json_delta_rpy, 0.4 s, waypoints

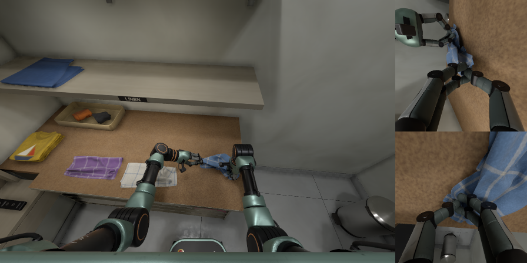R 479 -180 825, 5 3 -100, 99 11 6, 0, tips 0 -10 144, 12 1 147, -12 -6 142. L 524 -18 873, 10 -84 -54, -6 53 -84, 0, tips 0 14 143, 12 3 145, -12 11 140. Base. Head 0 50. Camera 133 -1 1593, 64 0 -77, 0 -100 0

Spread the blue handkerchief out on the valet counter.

{"right": {"position": {"x": -5.9, "y": 23.0, "z": 26.5}, "rotation": {"roll": 2.8, "pitch": -8.0, "yaw": 14.0}, "thumb": {"thumb_x": 0.0, "thumb_y": 21.1, "thumb_z": -11.6}, "index": {"index_x": 0.0, "index_y": -20.3, "index_z": -11.1}, "middle": {"middle_x": 0.0, "middle_y": -8.5, "middle_z": -5.1}}, "left": {"position": {"x": -18.9, "y": 29.3, "z": 16.2}, "rotation": {"roll": 2.5, "pitch": 0.5, "yaw": 1.1}, "thumb": {"thumb_x": 0.0, "thumb_y": -17.2, "thumb_z": -8.6}, "index": {"index_x": 0.0, "index_y": 16.1, "index_z": -9.6}, "middle": {"middle_x": 0.0, "middle_y": 5.5, "middle_z": -3.7}}, "base": {"forward": 0.1, "left": 0.0, "turn_left": 0.0}}
